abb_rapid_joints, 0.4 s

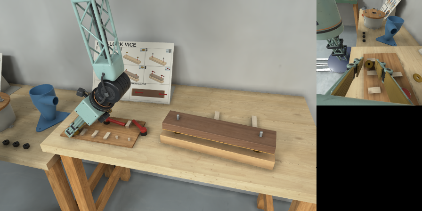R joints -28 59 115 33 49 7, 394 347 861, -69 10 -72, 17 98 -3, 49. Torso joints 242. Camera 975 -330 1490, -25 80 -55, 96 27 -4
MoveAbsJ [-27.7,58.9,114.9,32.7,49.1,7.1], vmax, fine, tool0;
g_MoveTo 48.7;
Set_torso [242.5];

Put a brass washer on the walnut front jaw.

MoveAbsJ [-27.7,59.1,115.0,32.8,48.9,6.9], vmax, fine, tool0;
g_MoveTo 23.7;
